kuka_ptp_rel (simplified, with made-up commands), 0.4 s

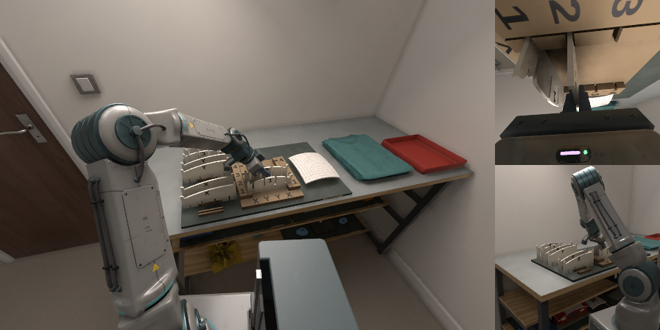R joints 66 33 -49 105 -18 34 77, -183 -505 80, -62 -12 -78, 19 -98 0, 5. Torso joints 430. Base. Head -93 39. Camera -80 65 592, -4 -77 -63, -100 5 0

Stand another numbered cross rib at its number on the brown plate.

PTP_REL {A1 -0.07, A2 -0.18, A3 -0.09, A4 -0.04, A5 -0.05, A6 0.14, A7 -0.06}
GRIP(21.5)
